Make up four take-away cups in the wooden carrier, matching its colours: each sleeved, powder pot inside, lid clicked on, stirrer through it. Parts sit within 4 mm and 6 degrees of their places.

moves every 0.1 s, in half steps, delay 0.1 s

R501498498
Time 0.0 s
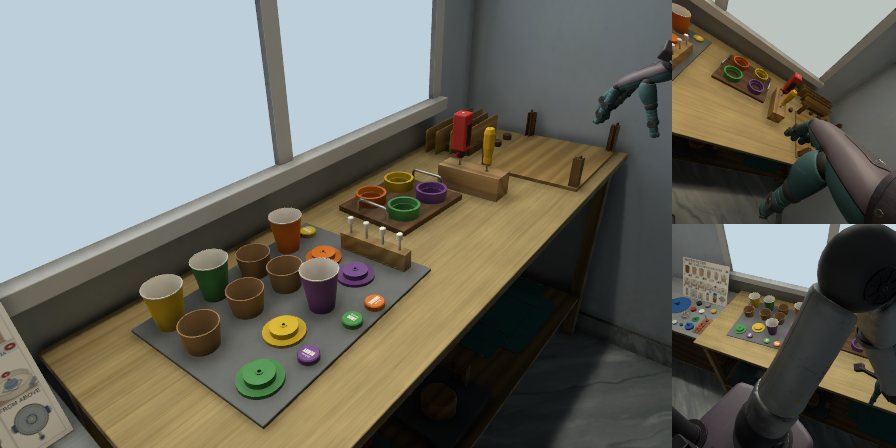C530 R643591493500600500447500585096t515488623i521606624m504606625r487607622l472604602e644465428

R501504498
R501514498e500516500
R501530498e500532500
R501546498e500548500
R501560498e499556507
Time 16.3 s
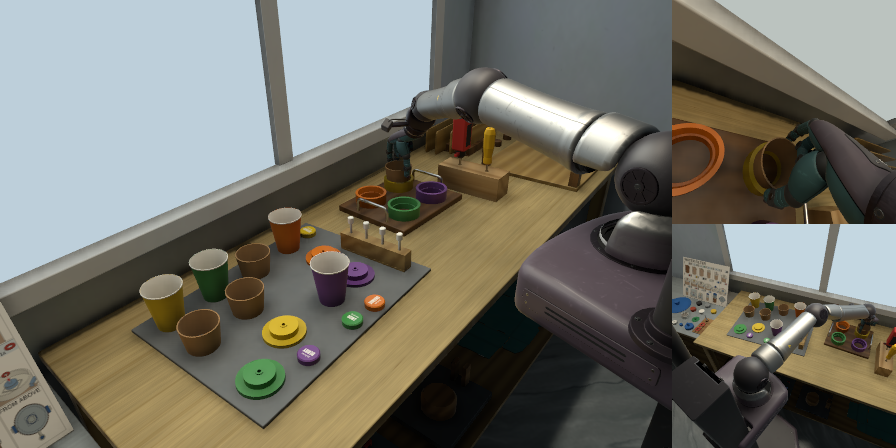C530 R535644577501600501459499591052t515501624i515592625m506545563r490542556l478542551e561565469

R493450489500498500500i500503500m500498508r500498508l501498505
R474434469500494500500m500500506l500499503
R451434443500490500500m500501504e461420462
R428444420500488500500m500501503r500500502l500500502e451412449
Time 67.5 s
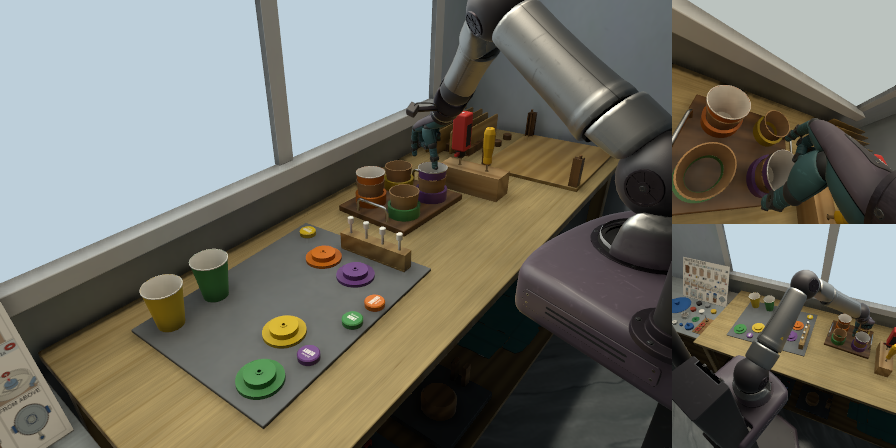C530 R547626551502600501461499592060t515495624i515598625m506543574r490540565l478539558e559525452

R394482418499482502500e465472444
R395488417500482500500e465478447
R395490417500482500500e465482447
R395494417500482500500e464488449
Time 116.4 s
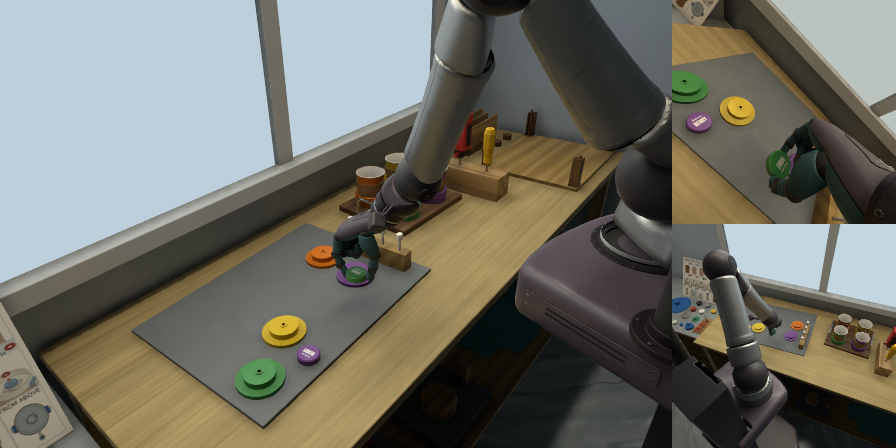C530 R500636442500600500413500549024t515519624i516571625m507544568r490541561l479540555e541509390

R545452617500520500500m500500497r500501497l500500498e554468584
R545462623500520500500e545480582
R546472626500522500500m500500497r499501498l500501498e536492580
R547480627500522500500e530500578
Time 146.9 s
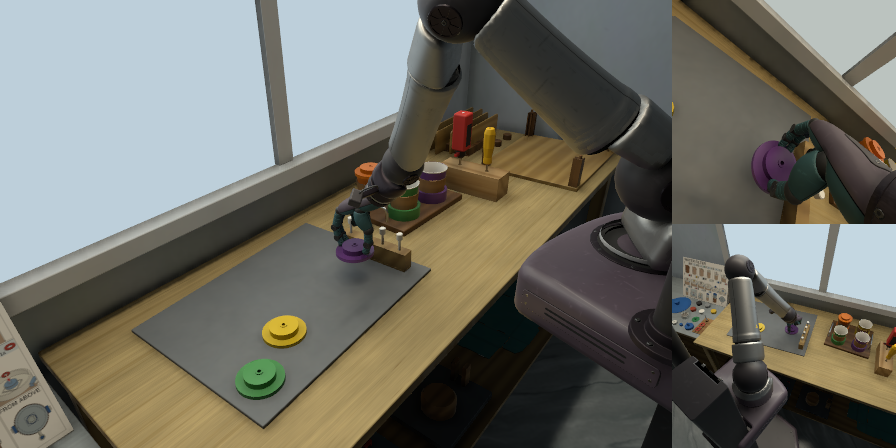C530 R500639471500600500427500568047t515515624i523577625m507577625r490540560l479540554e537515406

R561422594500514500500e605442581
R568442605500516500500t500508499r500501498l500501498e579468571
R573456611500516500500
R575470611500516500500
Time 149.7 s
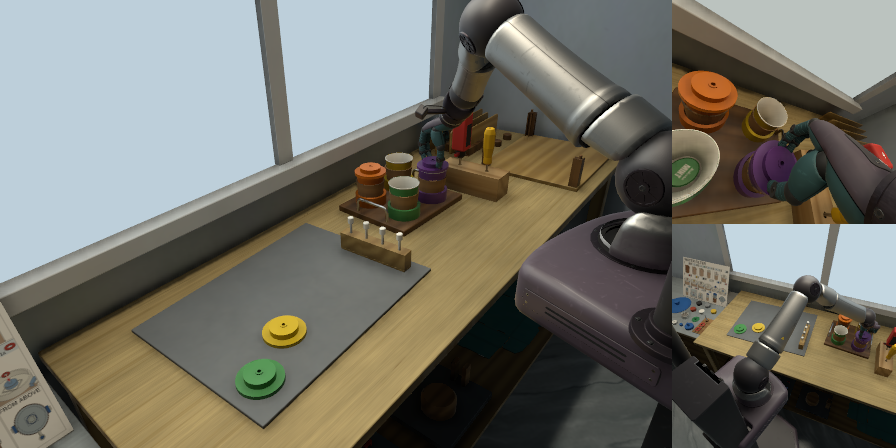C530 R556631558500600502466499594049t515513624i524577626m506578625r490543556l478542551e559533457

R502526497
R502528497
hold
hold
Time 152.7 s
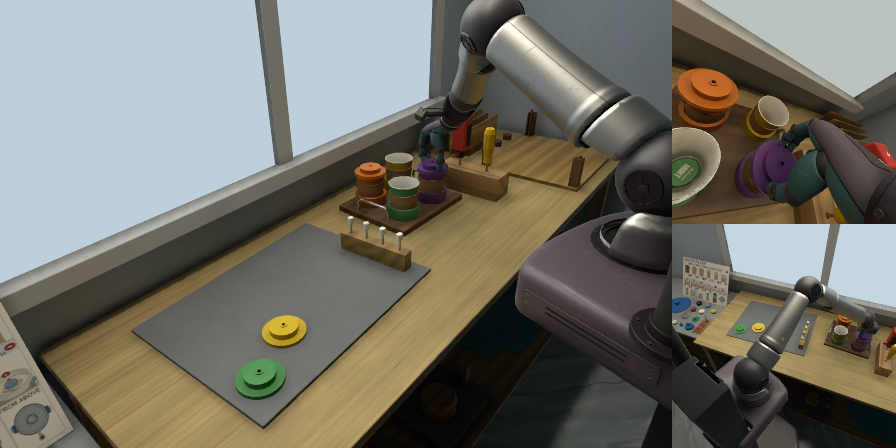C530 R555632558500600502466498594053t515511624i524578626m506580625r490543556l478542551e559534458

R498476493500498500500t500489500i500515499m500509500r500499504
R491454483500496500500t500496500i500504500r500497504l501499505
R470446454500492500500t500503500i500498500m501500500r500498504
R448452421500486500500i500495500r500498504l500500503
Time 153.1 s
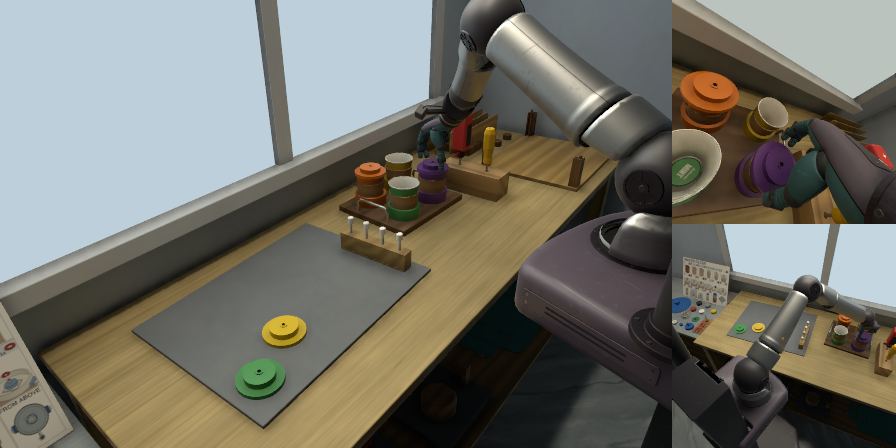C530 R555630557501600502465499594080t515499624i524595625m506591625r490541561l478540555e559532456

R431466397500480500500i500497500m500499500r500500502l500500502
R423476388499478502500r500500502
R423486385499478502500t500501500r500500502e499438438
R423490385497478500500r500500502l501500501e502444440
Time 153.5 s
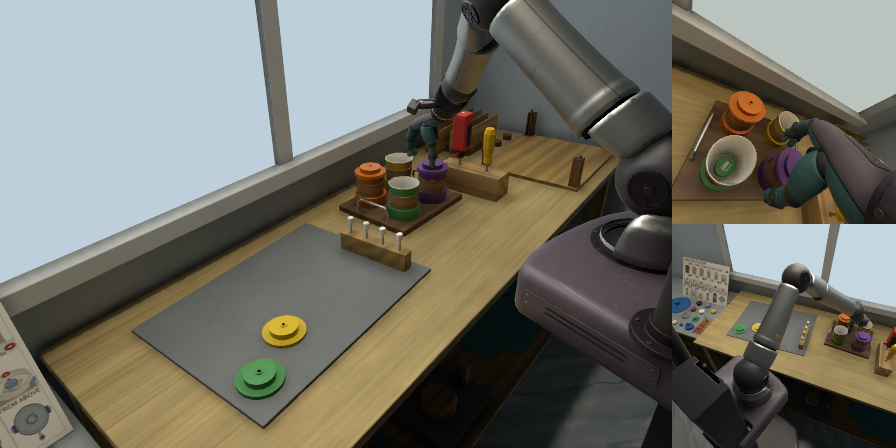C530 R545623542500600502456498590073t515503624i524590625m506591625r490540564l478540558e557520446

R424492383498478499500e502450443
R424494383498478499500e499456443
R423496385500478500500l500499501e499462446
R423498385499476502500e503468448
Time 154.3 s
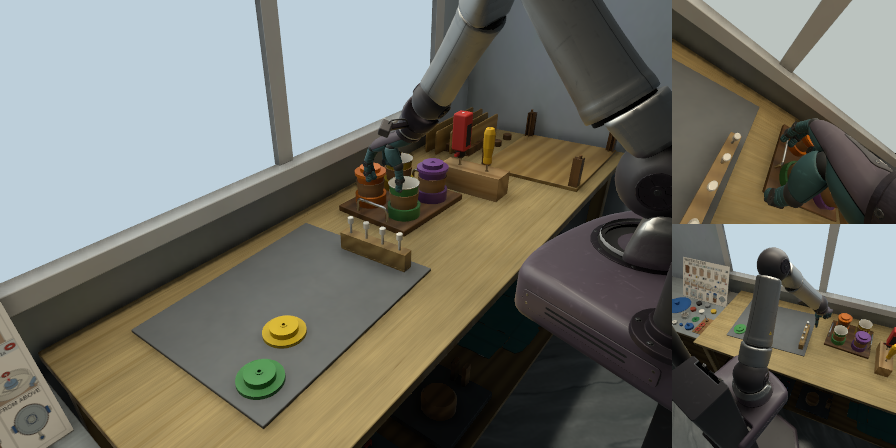C530 R517621503500600501434499575072t515503624i524590625m506590625r490540566l478539560e558505427

R424500383499478502500e495486458
R424500386499478502500e494488459
R426500385500478500500
R426500385500478500500
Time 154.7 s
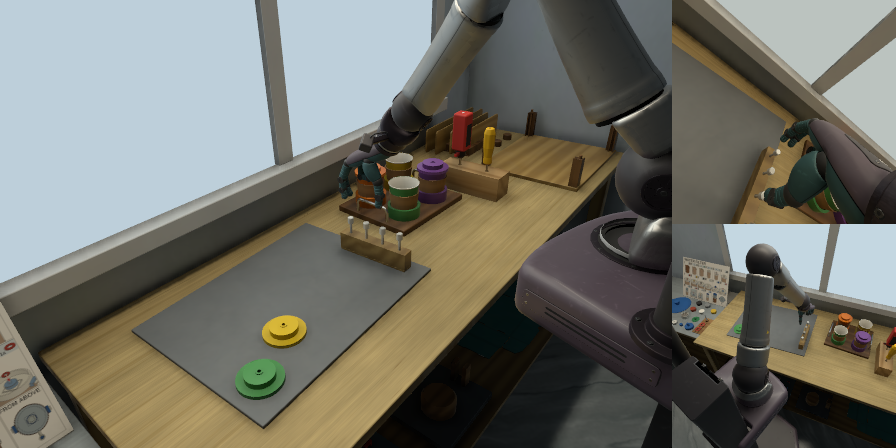C530 R504621483500600501425499566072t515503624i524590625m506590625r490540566l478539560e557502419

R423502385500478500500
R423508385497476500500
R424514386497478500500
R426518388500478500500
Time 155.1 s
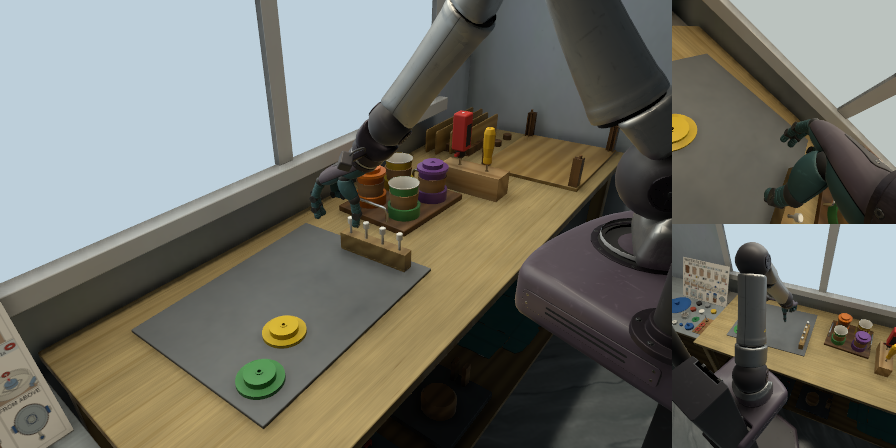C530 R490622463500600501417499555072t515503624i524590625m506590625r490540566l478539560e555501413

R426526388500478500500e453522453
R427534389500478500500
R431550394500480500500
R435562402499482502500
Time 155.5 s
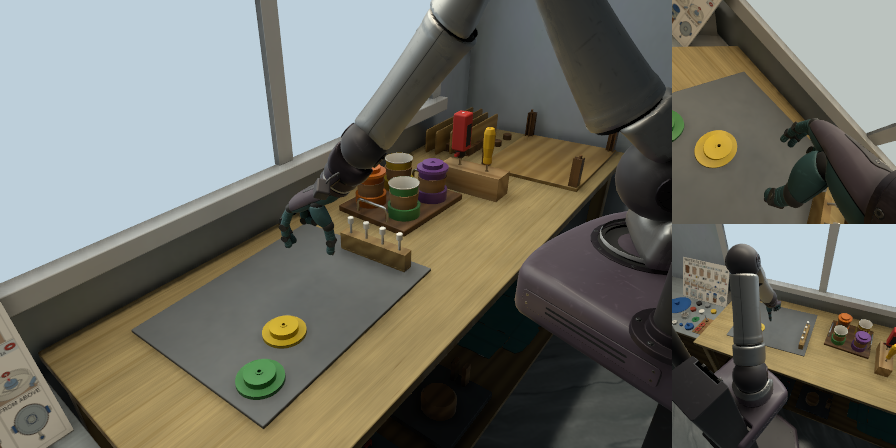C530 R477626444500600500410500544072t515503624i524590625m506590625r490540566l478539560e548504406

R445582415499484502500
R455596434499486502500
R474594459
R486580479502496501500
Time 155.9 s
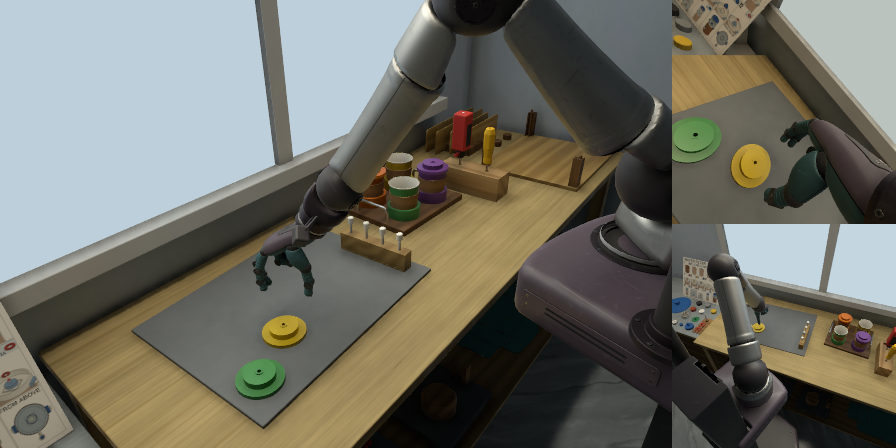C530 R466640429500600499406501534072t515503624i524590625m506590625r490540566l478539560e534516391

R496548492
hold
hold
hold
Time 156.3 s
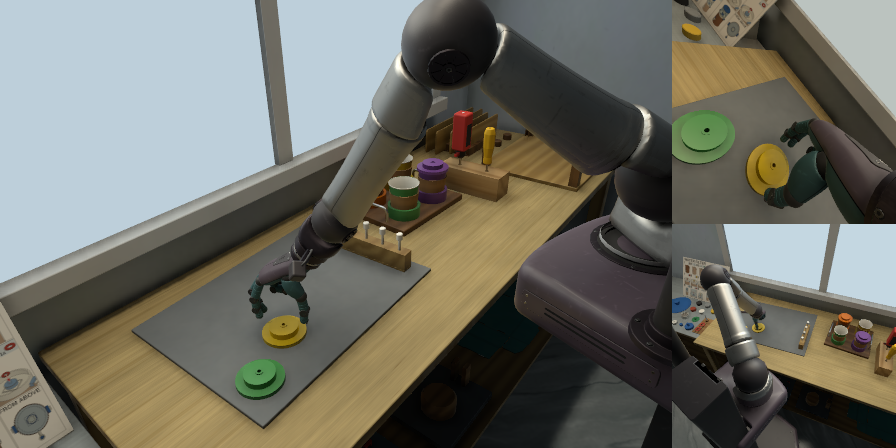C530 R464650426500600500405500533072t515503624i524590625m506590625r490540566l478539560e527526384

R502516501t500505500i500495500m500495500
R502530501e481536482
R502538501t500505500i500495500m500495500
R503530500t500505500i500495500m500495500
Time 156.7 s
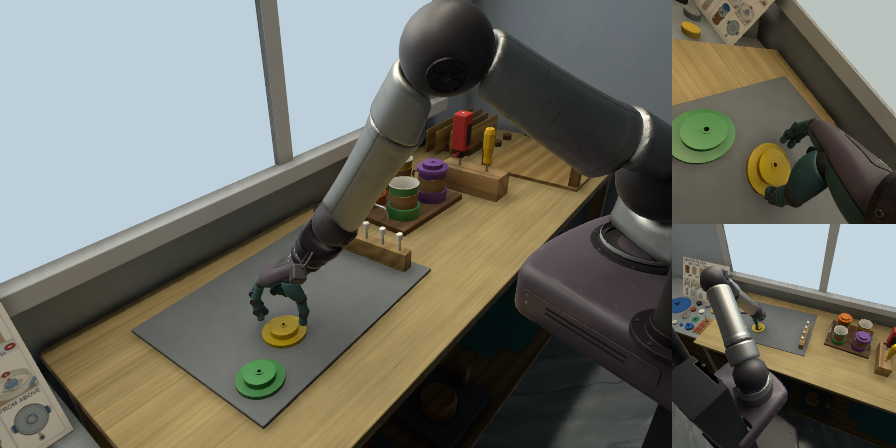C530 R464653426500600500406500533065t515507624i524587625m506587625r490540566l478539560e526529383

R504518501i500495500m500495500
R503508500t500504500i500495500m500495500
Rt500504500i500495500m500495500
Rt500504500i500495500m500495500
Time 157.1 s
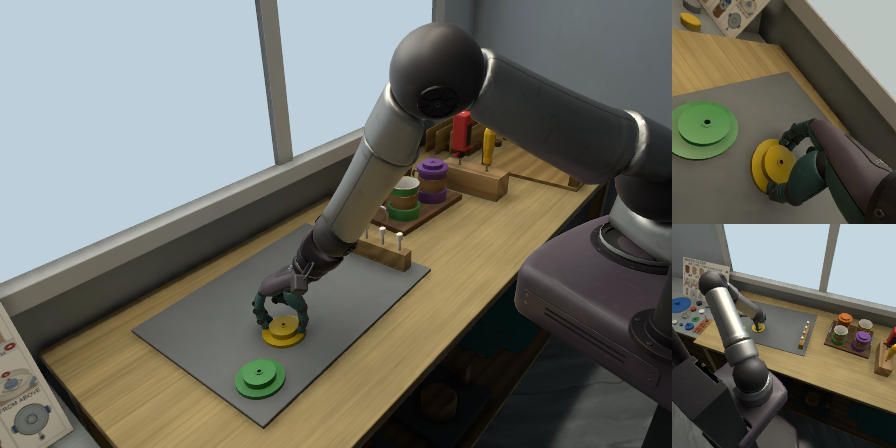C530 R464657426500600500405500533055t515511624i524581625m506582625r490540566l478539560e524533381

Rt500499500i500495500m500495500
Rt500501500i500499500m501500500
Rt500506500i500499500m500499500r500501499l500500499
R503496500t501512499i499498499m500498499r500500497l501500497
R503474500t501511499m500497499
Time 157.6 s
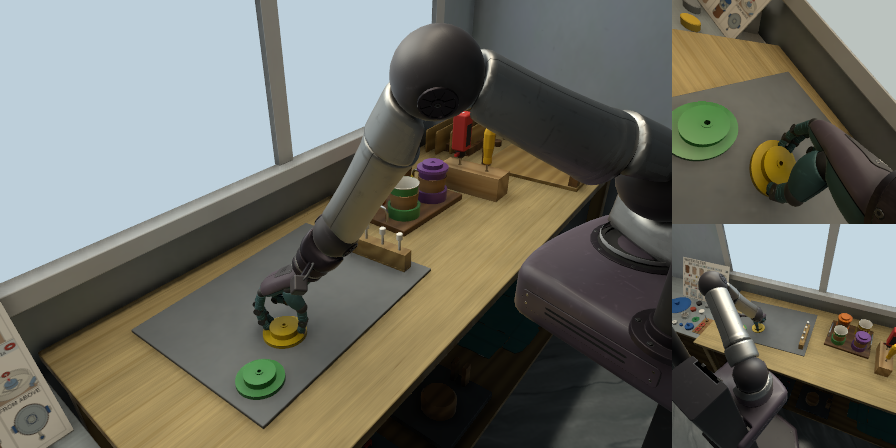C530 R464657426500600500405500533052t515511624i524578626m506578625r490540566l478539560e524533381

R505446504i499495499m500495499r500500497l501501497
R509412515499502502500i500494500r500500497l501501497
R519392531500504500500r500500497e563402563
R527388552500508500500t500508499r500500497l500500498e574400584
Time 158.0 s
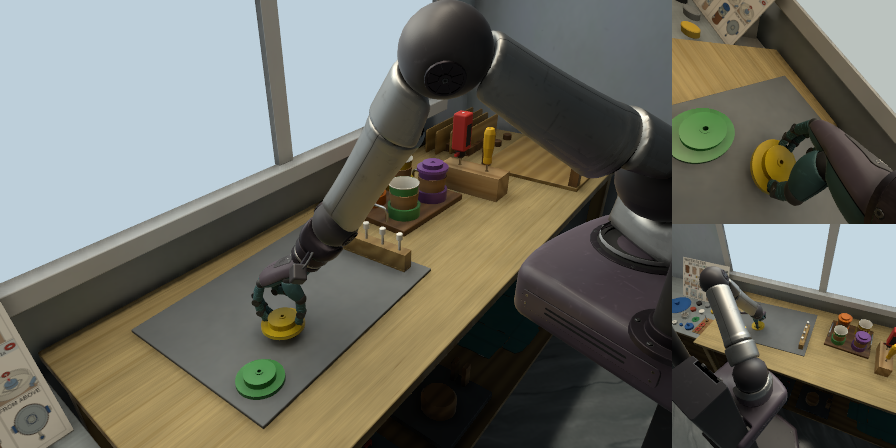C530 R464650427500600500406500533049t515514624i523578625m506578625r490540562l479540556e527526384

R538396571500510500500r500501497l500500498e582408603
R545412592500514500500e581424613
R550428604500516500500r500501497l500501498e567446589
R554444612500518500500e546468554
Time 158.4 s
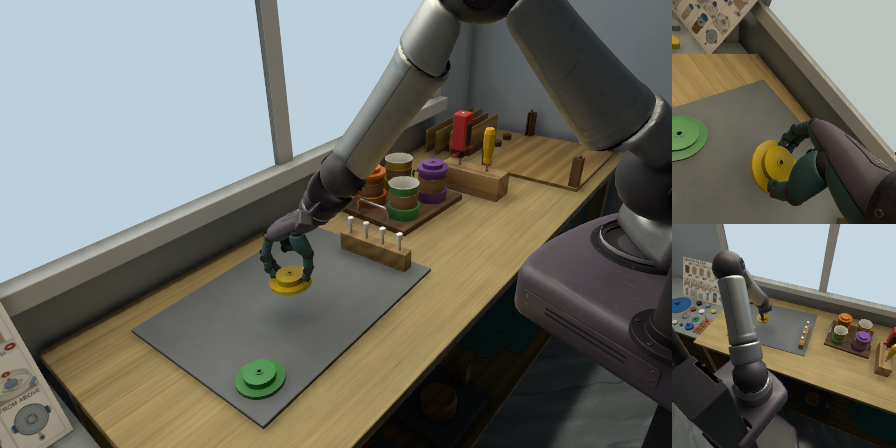C530 R470632438500600500408500538048t515514624i524577625m506577625r490541559l479540553e540510399

R557460614500518500500e526484528
R560472617500518500500r500501499l500501499
R561478620500518500500
R561484623500518500500t500509499i500494499m500495499r500501499
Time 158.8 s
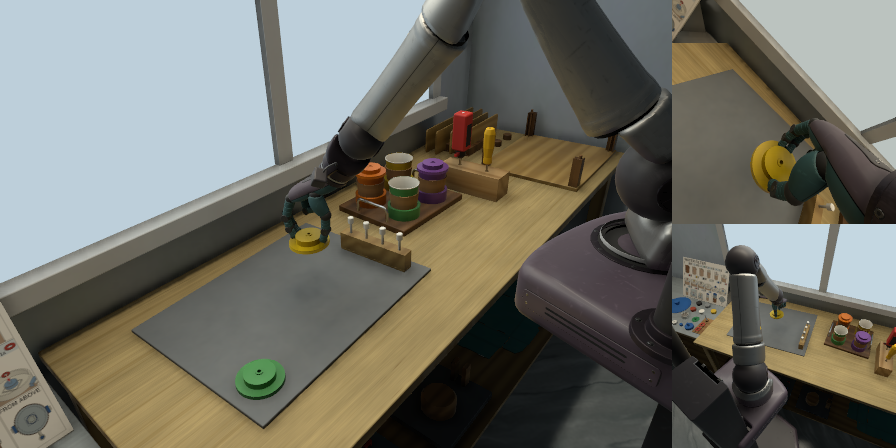C530 R479624457500600500412500548047t515515624i524577625m506577625r490541557l478541552e547506407

R561490623500518500500
R561494623500520500500
R561496623500520500500
R561498623502520501500
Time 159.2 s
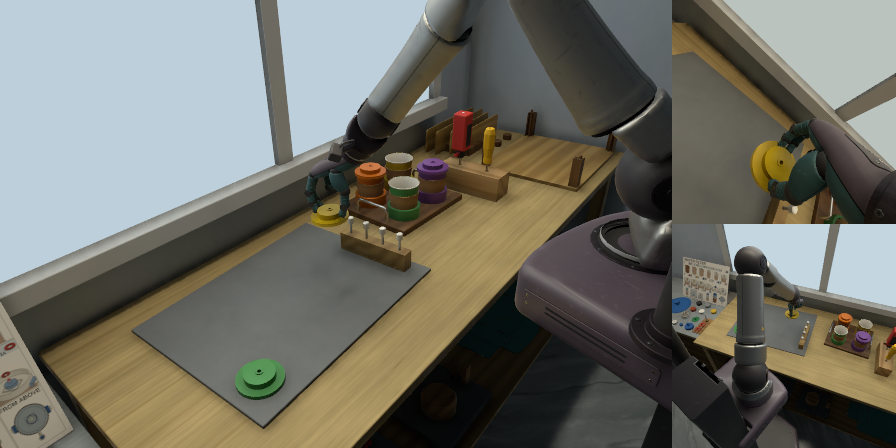C530 R489622479500600500418500557046t515515624i524576625m506576625r490542556l478542551e547507414

R561498623502520501500
R561498623502518501500
R563498624500518500500
R561500623500520500500
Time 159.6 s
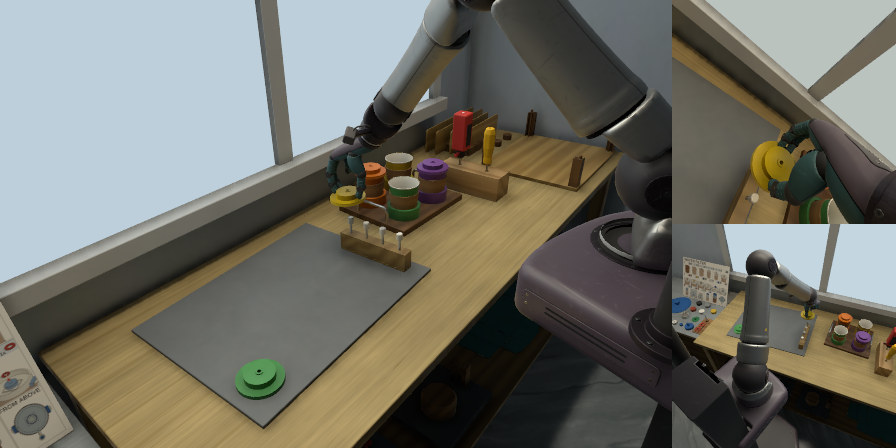C530 R499622500499600500425500567045t515515624i524575625m506576625r490542556l478542551e546512422

R560498624500520500500
R558498623502520501500e500546564
R561498623502518501500e505550568
R561500623502518501500e507554569
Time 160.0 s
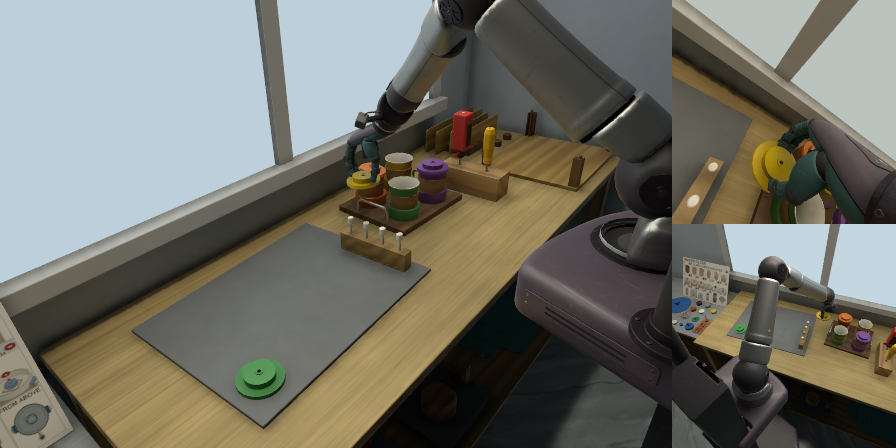C530 R508622521500600500433500575045t515515624i524575625m506576625r490542556l478542551e545520432

R561500623500520500500t502509500i499496500r499501500e507562569
R559502621500520500500
R561502623500520500500
R561504623503520500500
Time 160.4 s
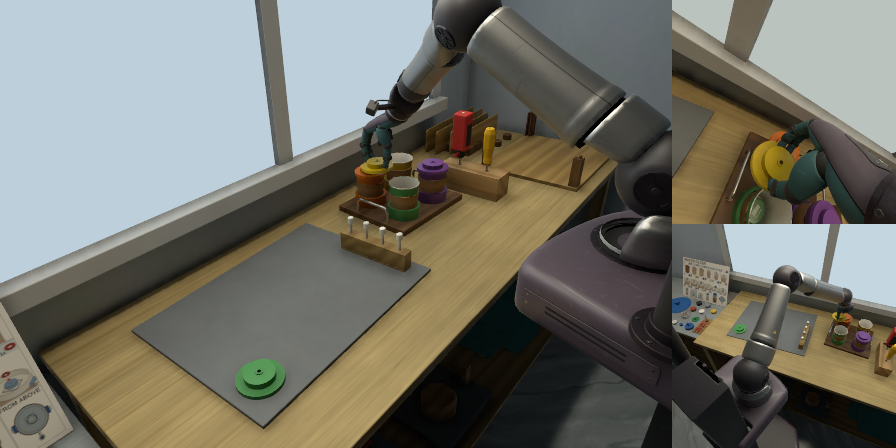C530 R518622543500600499442500582045t516516624i524576625m506575625r490543556l478542551e546529444

R559504621502520501500
R558508620502518501500
R556512616502518501500
R548522594502514501500t500508499i500495499
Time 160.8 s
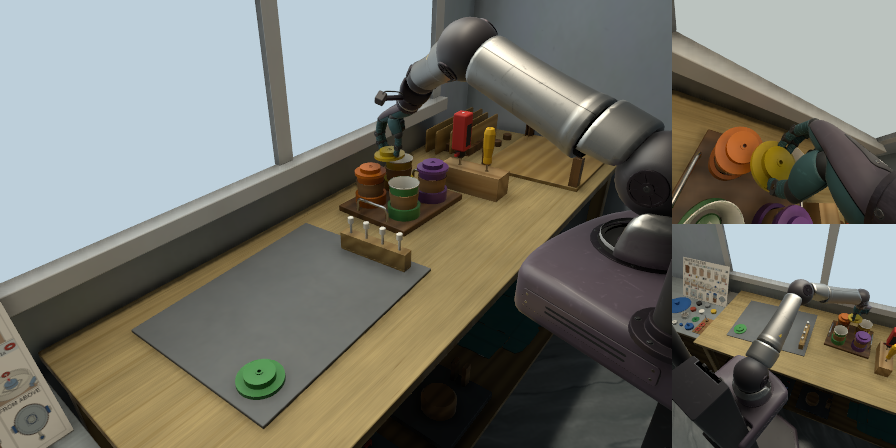C530 R528623564500600500452500588045t516516625i524576626m506575625r490543556l478542551e551544457

R535528566502510501500
R518522535502506501500
hold
hold
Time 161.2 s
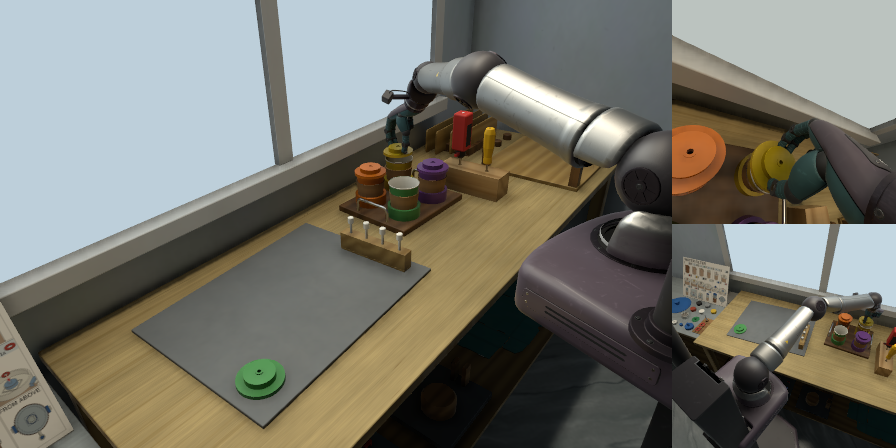C530 R535627578500600500458500591045t516515625i524575625m506575625r490543556l478542551e559558467

hold
hold
hold
hold
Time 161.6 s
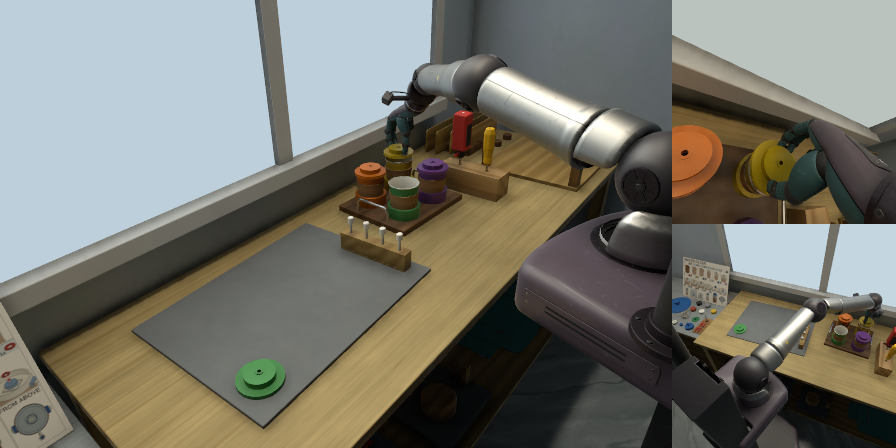C530 R535628578499600500459500591048t515513625i524576625m506576625r490543556l478542551e560559468

hold
hold
R502504497
R504510495500500497500
R504518495
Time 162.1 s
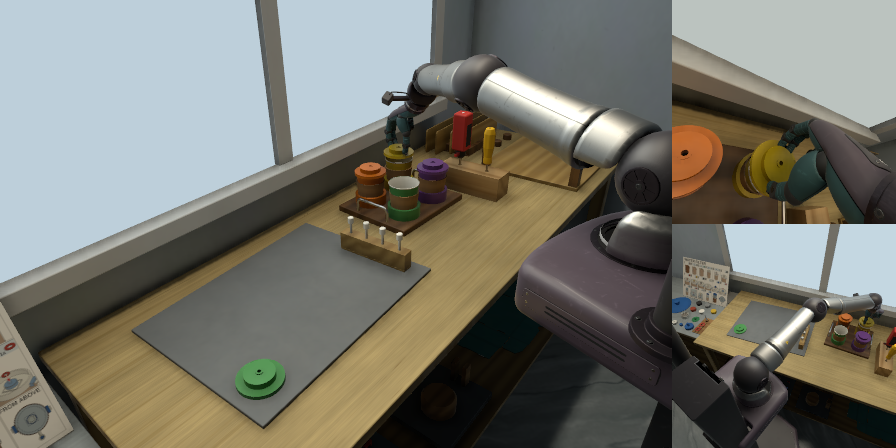C530 R535628578499600500459500591049t515512625i524577625m506577625r490543556l478542551e560559468

R502520497
R502522497
R504524498
R504524498
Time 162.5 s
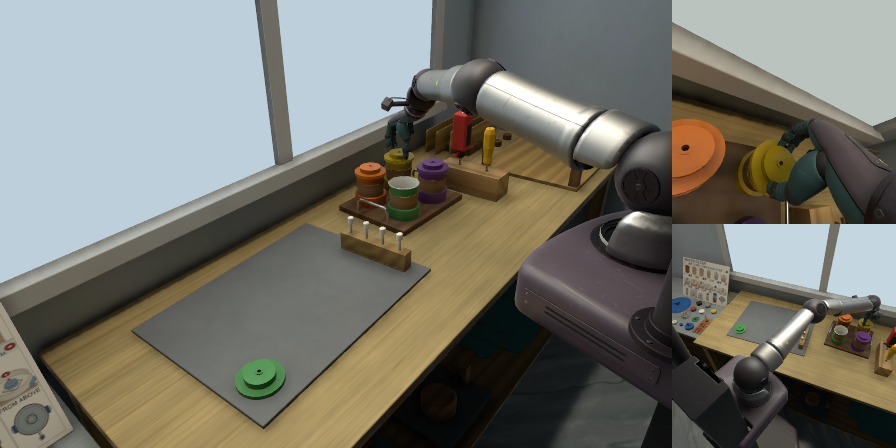C530 R535632578501600500459500591050t515512625i524577625m506577625r490543556l478542551e559561468

R502526497
R502526497
R502526497
hold
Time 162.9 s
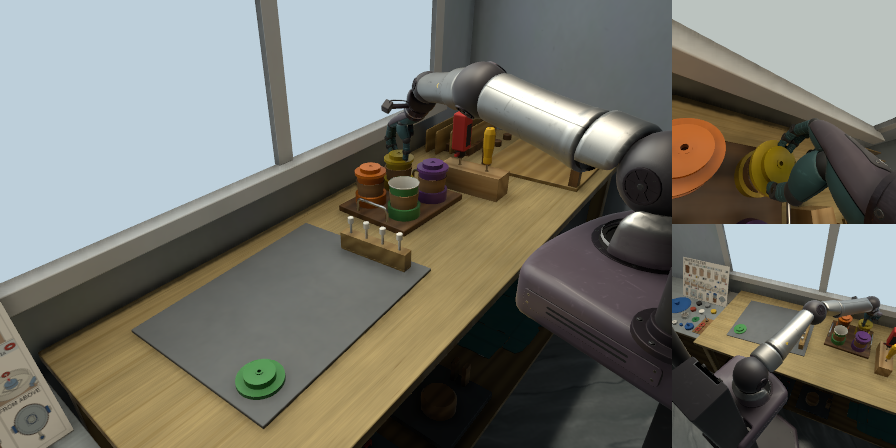C530 R535633578500600501459499591050t515511625i524576625m506576625r490543556l478542551e560562468

R504522495
R505508497
R504494495
R504476495
R502462497
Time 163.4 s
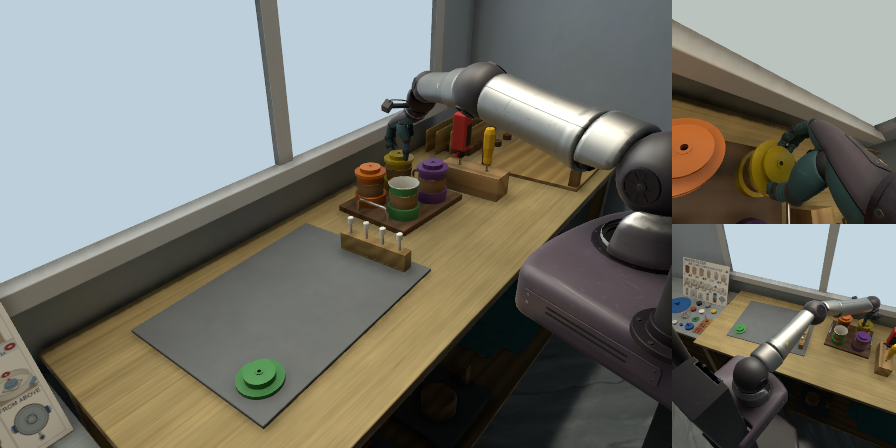C530 R535632578500600500459500591050t515512625i524576625m506577625r490543556l478542551e560562468

R502460497
hold
hold
hold
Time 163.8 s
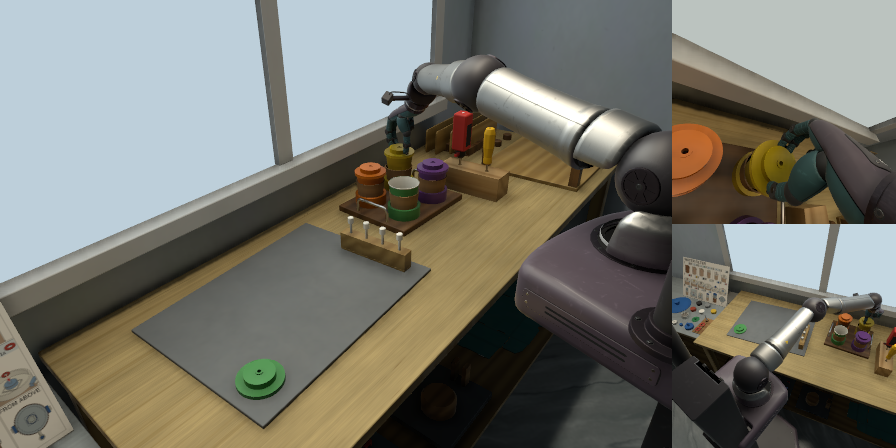C530 R535627578501600500459500591050t515512625i524576625m506577625r490543556l478542551e559559467

R501498498
R501500498
R500512500
R502524501
R502528501
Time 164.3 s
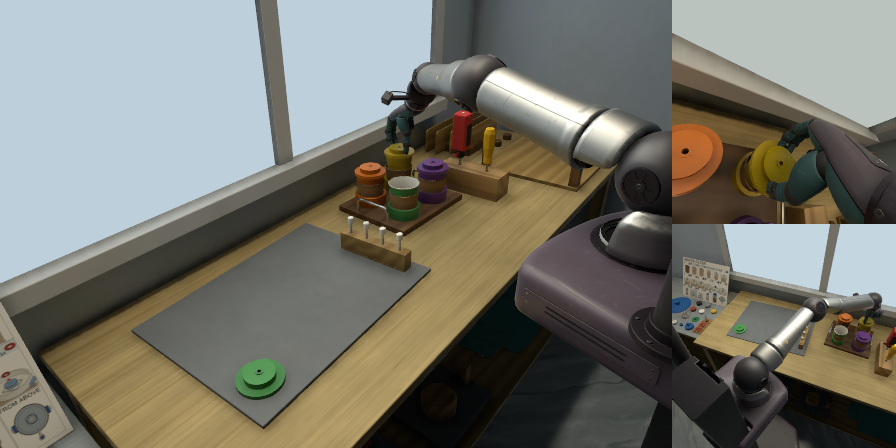C530 R535628578501600500459500591050t515512625i524576625m506577625r490543556l478542551e559559467

R500524500
hold
R500504497
hold
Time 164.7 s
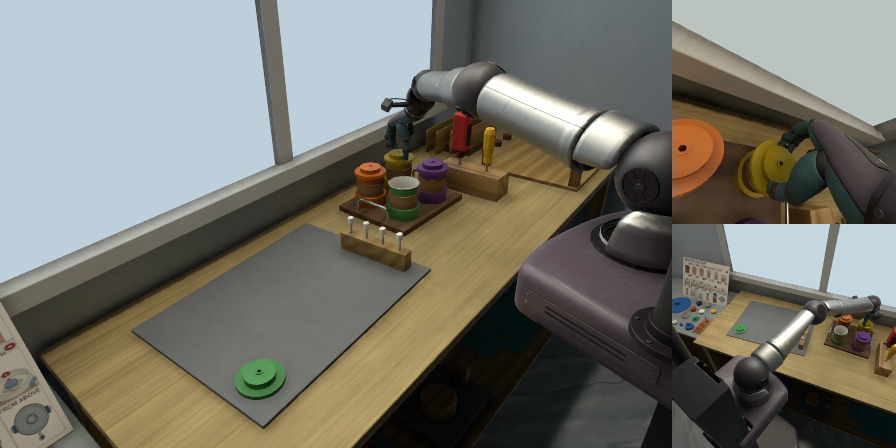C530 R535632578501600500459501591050t515512625i524576625m506577625r490543556l478542551e560563468

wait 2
R501500498t500509499i499496499m500496499
R502502497t500503500i500499500m500499500
Rt500499500i500501500m500501500
Rt500497500i500503500m500503500
Rt500495500i500505500m500505500
R501496498t500489500i500514500m500514500r500499502l501498502
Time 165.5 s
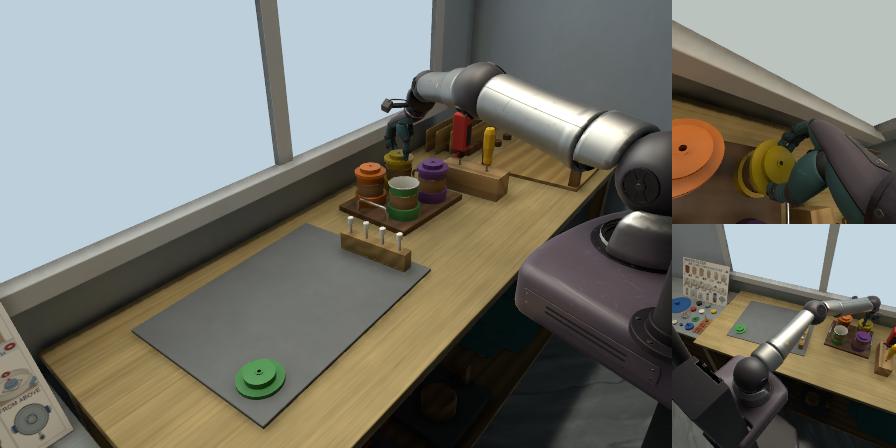C530 R535632578501600500459500591053t515510625i524578625m506578625r490543556l478542551e560563468

R499476492t500489500i499515500m500516500r500498506l501498506
R495454481500498500500t500493500m500514500r500499504l500499504e487456484
R480444448500492500500t500501500i499501500m500503500r500499503l500499503e464420461
R464450413500486500500t500504500m500497500r500500502l500500502
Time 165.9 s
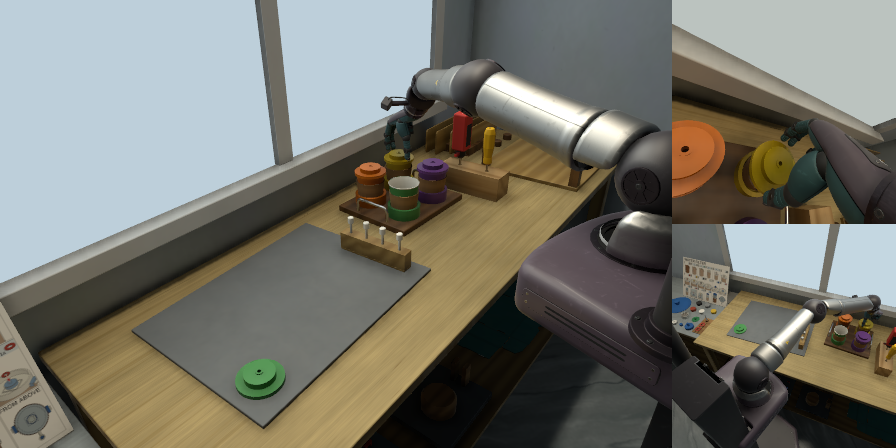C530 R535630577501600500459500591079t515499625i524593625m506594625r490541561l479540556e559560467

R450466383500480500500i500497500m500495500
R445478370500478500500r500500502
R446486368500478500500r500500502l501500502
R446490368498480499500r500500502
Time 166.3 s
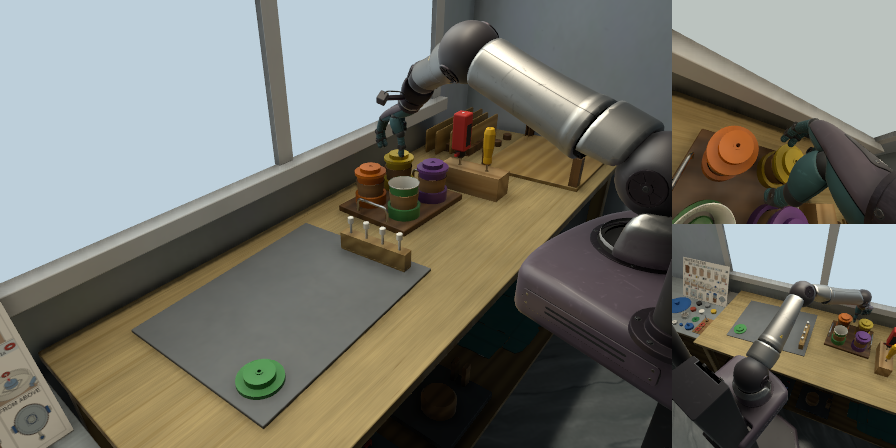C530 R527623561500600501450500587073t515503625i523591625m506591625r490541563l478539557e550541455

R448492369498480499500r500500502e484422426
R445494370498478499500l500500501
R447496371498478499500
R447498371498478499500
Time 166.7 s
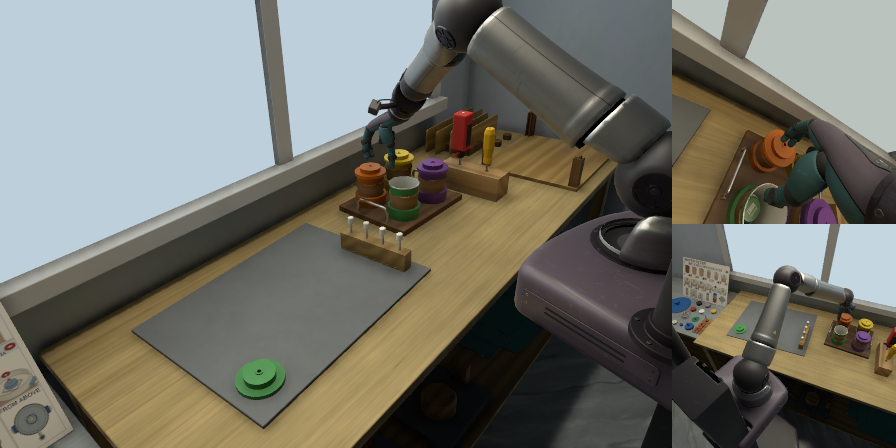C530 R518622538500600501440500580072t515503625i523590625m506590625r490541565l479539559e546526442

R447498371500480500500
R448498369499480502500
R448498369499478502500
R448500369497478500500
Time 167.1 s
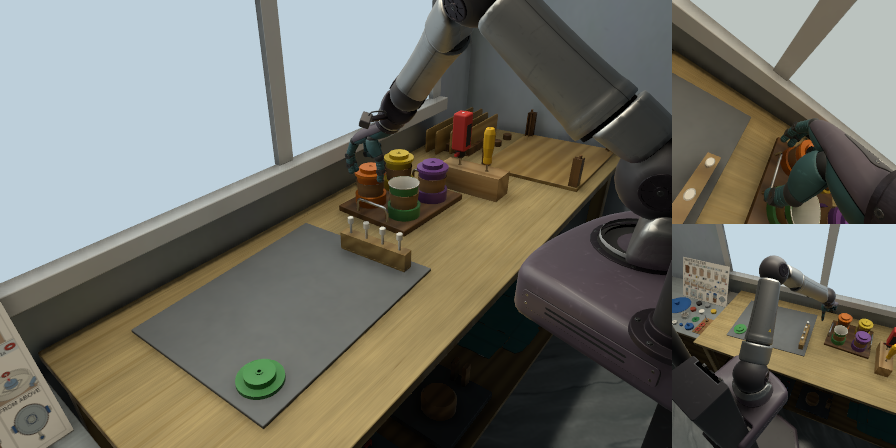C530 R508621516500600501430500572072t515503625i523590625m506590625r490541566l478539560e546516430

R447500371498478499500e510462449
R447500371498480499500e511466450
R448498372500480500500e510468452
R448498372500480500500e509474451
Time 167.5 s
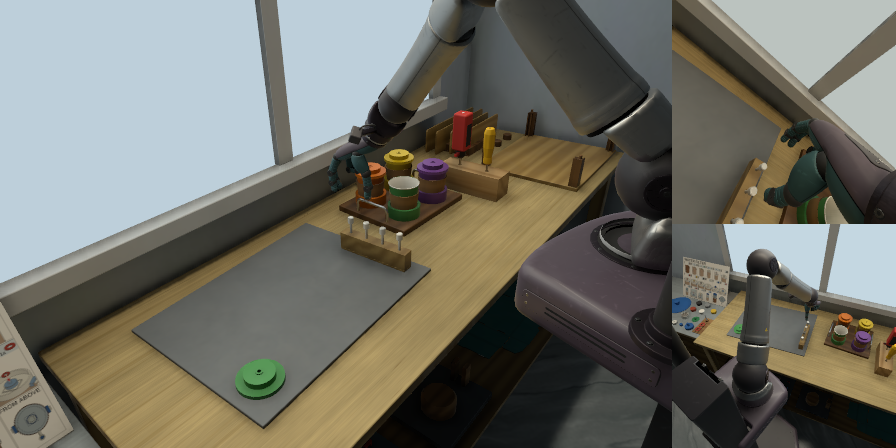C530 R498621494500600500422500562072t515503625i523590625m506590625r490541566l478539560e548509421

R447498371500478500500e506478451
R447500371500478500500
R447500371499478502500
R448498372499480502500
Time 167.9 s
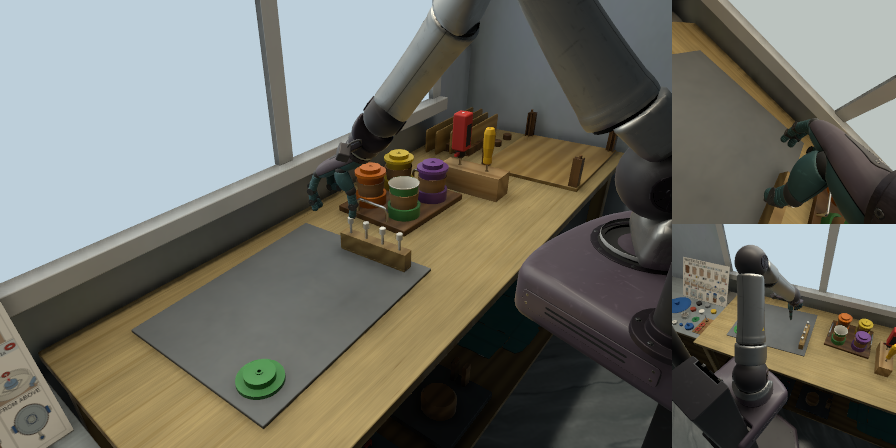C530 R489621472500600501415500552072t515503625i523590625m506590625r490541566l478539560e550505412

R450500371499480502500
R448500369500480500500
R447504371500478500500
R447506371500478500500
